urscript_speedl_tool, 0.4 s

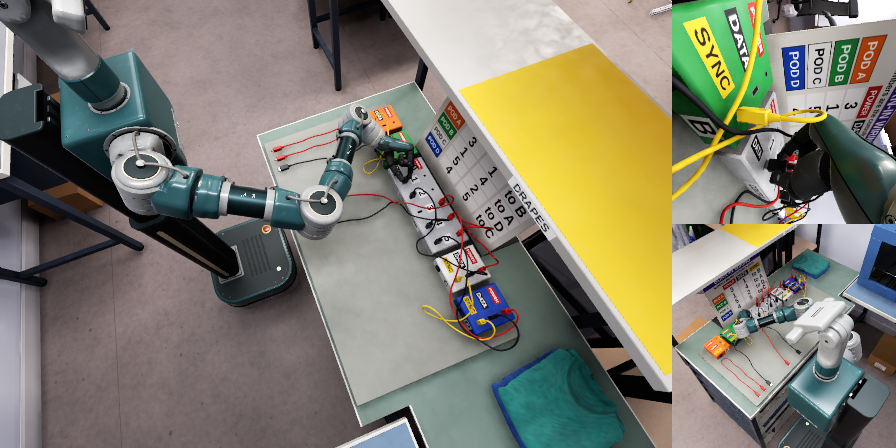R 163 828 491, 27 65 -71, 95 -5 31, 2, tips 12 35 124, 16 60 127, 7 45 63, -10 43 56, -22 41 51. Base. Camera 1723, -5 92 38, 100 5 0

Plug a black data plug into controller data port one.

speedl(in_tool([0.002, -0.007, 0.003, 0.00, 0.00, 0.00]), a=5)
rq_move(255)
set_thumb([0.002, 0.016, -0.013])
set_index([0.003, -0.015, -0.014])
set_middle([0.000, 0.000, 0.000])
set_ring([0.000, 0.000, 0.000])
set_little([0.000, 0.000, 0.000])
set_base([0.000, 0.000, 0.000])
